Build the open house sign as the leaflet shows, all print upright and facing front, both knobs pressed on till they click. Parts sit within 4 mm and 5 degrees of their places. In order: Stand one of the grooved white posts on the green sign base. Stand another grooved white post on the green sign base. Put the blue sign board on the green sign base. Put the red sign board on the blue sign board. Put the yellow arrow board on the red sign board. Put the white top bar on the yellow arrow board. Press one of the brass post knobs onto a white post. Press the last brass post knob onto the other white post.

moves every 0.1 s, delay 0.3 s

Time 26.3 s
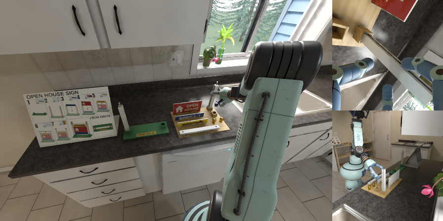C542 R584625420486565575488424564049t500468647i528516647m472516647e557530314 E463541

R498509511
R498505506
R499501502
hold
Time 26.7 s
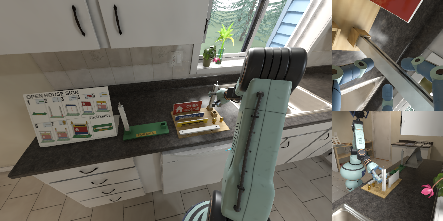C542 R583630426486565575487424564049t500468647i528516647m472516647e558534319 E463541

hold
Ri491495500m509495500
Ri491495502m509495502
Ri491495502m509495502
Ri491495501m509495501
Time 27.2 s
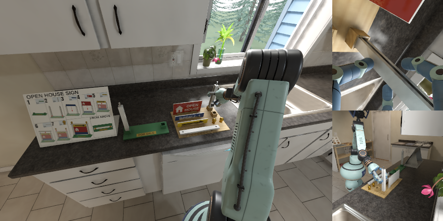C542 R582630427486565575487424564049t500468647i528516647m472516647e558535320 E463541

Ri488493499m512493499
Ri489493498m513493497
Ri486493496m514493496
Ri484493495m516493495
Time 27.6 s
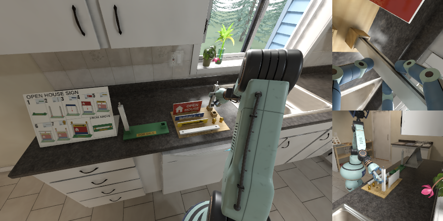C542 R582630427486565575487424564033t500468647i517510649m482510649e558535320 E463541

Ri484495494
Rm515495494
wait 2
R500491500
R500479500500500500500
R500471498
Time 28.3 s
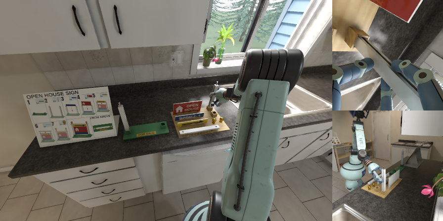C542 R582630427486565575487424564028t500468647i516506651m484506651e558535320 E463541

R499470494
R495472480499500500500
R492474466497500500500
R487475458496499500500
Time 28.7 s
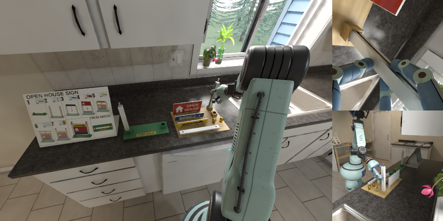C542 R583622427486565575487424563028t500468647i516504650m484504650e557532316 E463541

R482479459496499499500
R471486465495500499500
R460494474495501499500
R453499481495501498500
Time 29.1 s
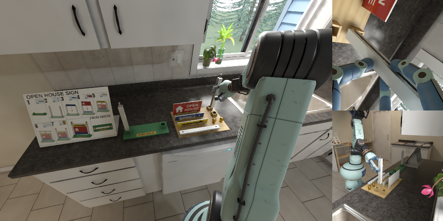C542 R579611414486567573487426566028t500468647i516504650m484504650e551523304 E463541

R450502484496501498500
R449503485497502498500
R451503486499502498500
R451503485501501499500
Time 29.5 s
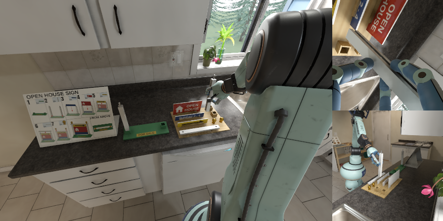C542 R563607402489572569486430570028t500468647i516504650m484504650e541516290 E463541

R451503485502501499500
R450503485503500500500
R453503486504499501500
R460503488503499502500
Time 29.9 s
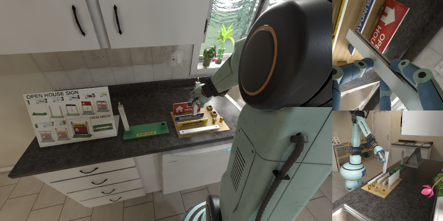C542 R541608395493573568486431571028t500468647i516504650m484504650e535514280 E463541

R469503490502499502500
R471503491503498502500
R469505492503498502500
R467508492503497503500
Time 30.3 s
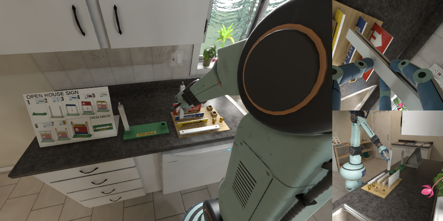C542 R521610389493569572486428568028t500468647i516504650m484504650e533513275 E463541

R469510492502497503500
R473510493501498503500
R476511495501498502500
R480510496
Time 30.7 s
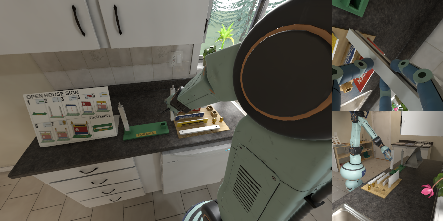C542 R508612385489566575487425564028t500468647i516504650m484504650e532513275 E463541

R487506497500500500500
hold
hold
R500500500
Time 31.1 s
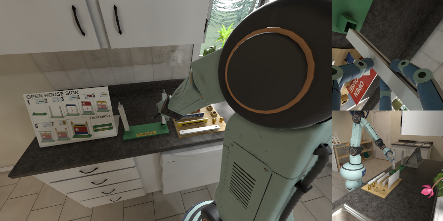C542 R497617383486564575487423563028t500468647i516504650m484504650e530514279 E463541

R500501500
R500505500501500499500
R500510500502500499500
R499513500502499499500
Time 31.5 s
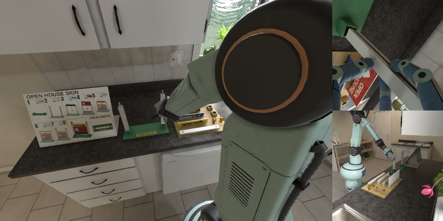C542 R496617383486564575487423563028t500468647i516504650m484504650e529515280 E463541

R500514500
R500517500
R500519500
R500513500
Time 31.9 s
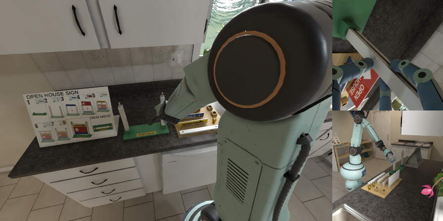C542 R495621383487563577486422561028t500468647i516504650m484504650e528516283 E463541

hold
hold
hold
R500501500
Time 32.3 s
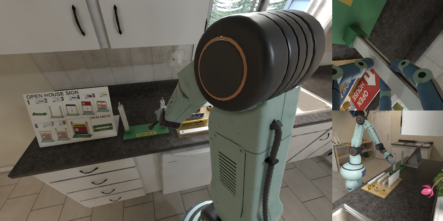C542 R496628383486563577485422561028t500468647i516504650m484504650e525517288 E463541

hold
Ri491498497m509498497
Ri498500500m502500500
Rt500498500i502501500m498501500
Rt500496500i503502499m497502499
Rt500492500i508505498m492505498
Rt500495500i514511496m486511496
